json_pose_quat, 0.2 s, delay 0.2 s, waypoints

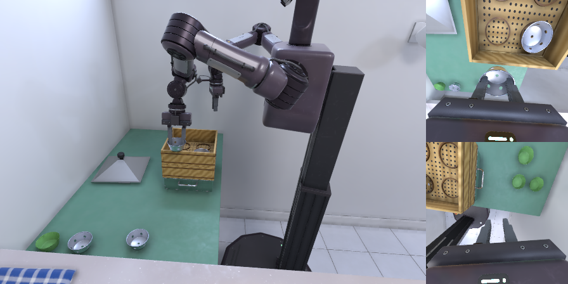R 414 -225 287, 1 0 -100, 50 -87 0, 25. L 452 153 261, -6 24 -97, -96 -26 0, 40. Base. Camera 65 900 715, 26 -84 -47, -95 -32 3
{"right": {"position": [0.414, -0.225, 0.287], "rotation": [0.000, -0.966, -0.257, -0.003], "gripper": 0.025}, "left": {"position": [0.452, 0.153, 0.261], "rotation": [0.077, -0.788, 0.602, 0.099], "gripper": 0.040}, "base": [0.000, 0.000, 0.000]}

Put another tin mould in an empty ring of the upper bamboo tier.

{"right": {"position": [0.414, -0.226, 0.287], "rotation": [0.000, -0.966, -0.257, -0.005]}, "left": {"position": [0.478, 0.082, 0.230], "rotation": [0.074, -0.788, 0.603, 0.097], "gripper": 0.042}}
